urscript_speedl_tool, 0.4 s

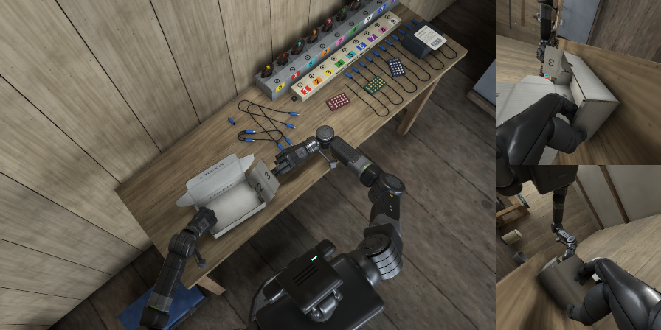R -9 1410 558, -75 61 -24, -42 -73 -54, 44, tips 14 17 124, 23 76 125, 6 77 125, -10 41 66, -21 39 59. L -289 1439 394, -31 83 47, -83 1 -55, 3, tips 15 -34 124, 26 -51 124, 7 -52 125, -10 -43 56, -22 -42 51. Base. Camera 1484, -8 92 39, 100 9 0

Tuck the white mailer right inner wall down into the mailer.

speedl(in_tool([-0.008, 0.043, 0.020, -0.04, -0.03, -0.03]), a=5) # right
rq_move(138) # right
set_thumb([0.000, 0.000, 0.000]) # right
set_index([0.000, 0.000, 0.000]) # right
set_middle([0.000, 0.000, 0.000]) # right
set_ring([0.000, 0.000, 0.000]) # right
set_little([0.000, 0.000, 0.000]) # right
speedl(in_tool([0.000, 0.000, 0.000, 0.00, 0.00, 0.00]), a=5) # left
rq_move(255) # left
set_thumb([0.000, 0.000, 0.000]) # left
set_index([0.000, 0.000, 0.000]) # left
set_middle([0.000, 0.000, 0.000]) # left
set_ring([0.000, 0.000, 0.000]) # left
set_little([0.000, 0.000, 0.000]) # left
set_base([0.000, 0.000, 0.000])
